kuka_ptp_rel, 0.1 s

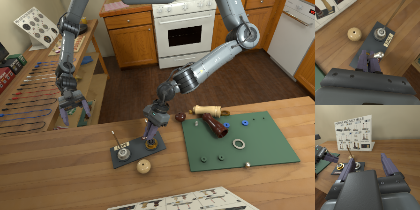R joints 15 42 -41 87 -9 15 38, 580 -171 186, 70 69 -18, 70 -71 0, 78. L joints 27 34 -56 91 -28 -39 -120, 536 108 86, 51 -31 -80, -51 -86 0, 11. Torso joints 701. Base. Camera 898 328 686, -64 -28 -71, -29 95 -11

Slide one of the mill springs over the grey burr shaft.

L: PTP_REL {A1 -0.13, A2 -0.37, A3 -0.48, A4 -1.02, A5 1.01, A6 0.58, A7 -0.73}
L: GRIP(0.3)
